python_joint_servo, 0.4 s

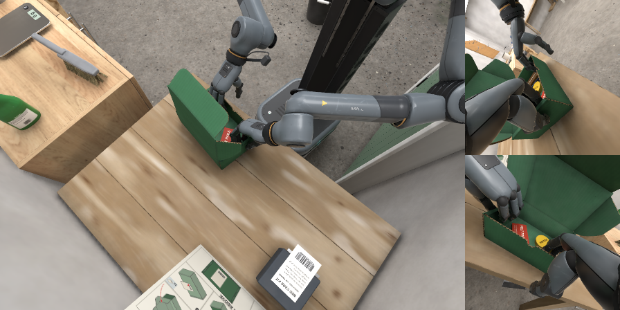R joints 20 34 -56 111 5 -70 72, 509 -41 50, -1 15 -99, 100 -2 -1, 52, tips 17 12 124, 27 81 125, 6 81 125, -16 81 121. L joints 29 48 -45 102 70 -47 -54, 575 117 55, 35 -1 -94, -5 100 -3, 4, tips 17 -37 123, 24 -56 125, 6 -58 124, -14 -61 120. Torso joints 710. Base. Camera 783 318 754, -20 -27 -94, -76 65 -2
right.servo_j([0.355, 0.591, -0.976, 1.934, 0.081, -1.226, 1.259])
right.gripper.move(0.052)
right.move_thumb(0.017, 0.012, 0.124)
right.move_index(0.027, 0.081, 0.125)
right.move_middle(0.006, 0.081, 0.125)
right.move_ring(-0.016, 0.081, 0.121)
left.servo_j([0.506, 0.841, -0.790, 1.773, 1.224, -0.813, -0.949])
left.gripper.move(0.004)
left.move_thumb(0.017, -0.037, 0.123)
left.move_index(0.024, -0.056, 0.125)
left.move_middle(0.006, -0.058, 0.124)
left.move_ring(-0.014, -0.061, 0.120)
torso.move(0.710)
base.move(0.000, 0.000, 0.000)

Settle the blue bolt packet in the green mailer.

right.servo_j([0.361, 0.588, -0.974, 1.926, 0.087, -1.224, 1.256])
right.gripper.move(0.053)
right.move_index(0.026, 0.081, 0.125)
left.servo_j([0.504, 0.832, -0.798, 1.754, 1.226, -0.811, -0.957])
left.gripper.move(0.000)
left.move_thumb(0.023, -0.065, 0.110)
left.move_index(0.022, -0.037, 0.116)
left.move_middle(0.006, -0.049, 0.120)
left.move_ring(-0.014, -0.060, 0.120)
base.move(0.000, 0.000, -0.001)
